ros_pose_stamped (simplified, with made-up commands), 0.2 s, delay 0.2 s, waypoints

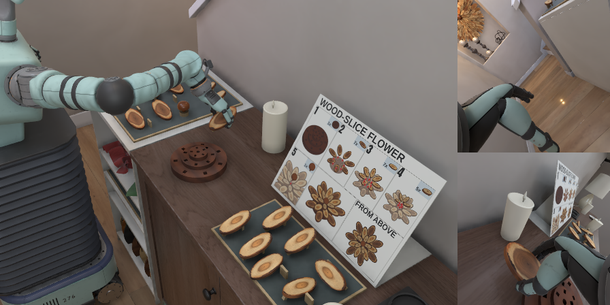R 567 -439 927, 24 19 -95, 25 -96 -13, 47, tips 13 8 104, 17 68 105, 3 68 105. L 179 491 809, 0 0 -100, -100 0 0, 81, tips 13 10 103, 18 -89 104, 3 -90 105. Base. Camera -77 -1558 1816, 40 67 -62, 85 -52 -1
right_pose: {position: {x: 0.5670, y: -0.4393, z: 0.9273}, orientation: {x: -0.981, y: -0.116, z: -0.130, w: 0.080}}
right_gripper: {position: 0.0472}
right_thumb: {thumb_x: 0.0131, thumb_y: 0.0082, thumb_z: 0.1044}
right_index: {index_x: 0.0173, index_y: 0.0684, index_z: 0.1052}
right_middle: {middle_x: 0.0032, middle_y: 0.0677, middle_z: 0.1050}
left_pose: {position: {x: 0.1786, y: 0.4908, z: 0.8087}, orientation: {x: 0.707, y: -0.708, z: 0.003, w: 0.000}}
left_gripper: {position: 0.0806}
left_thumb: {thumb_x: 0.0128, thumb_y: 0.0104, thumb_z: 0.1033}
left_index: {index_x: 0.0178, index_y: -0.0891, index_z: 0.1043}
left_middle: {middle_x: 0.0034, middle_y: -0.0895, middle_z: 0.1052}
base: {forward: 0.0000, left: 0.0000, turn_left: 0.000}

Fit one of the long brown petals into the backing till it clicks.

right_pose: {position: {x: 0.5615, y: -0.4792, z: 0.9105}, orientation: {x: -0.982, y: -0.006, z: -0.172, w: 0.080}}
right_gripper: {position: 0.0329}
right_thumb: {thumb_x: 0.0150, thumb_y: 0.0364, thumb_z: 0.0985}
right_index: {index_x: 0.0169, index_y: 0.0491, index_z: 0.1015}
right_middle: {middle_x: 0.0036, middle_y: 0.0577, middle_z: 0.1030}
left_pose: {position: {x: 0.1786, y: 0.4909, z: 0.8086}, orientation: {x: 0.707, y: -0.707, z: -0.001, w: 0.000}}
left_thumb: {thumb_x: 0.0127, thumb_y: 0.0103, thumb_z: 0.1033}
base: {forward: 0.0005, left: 0.0008, turn_left: -0.001}
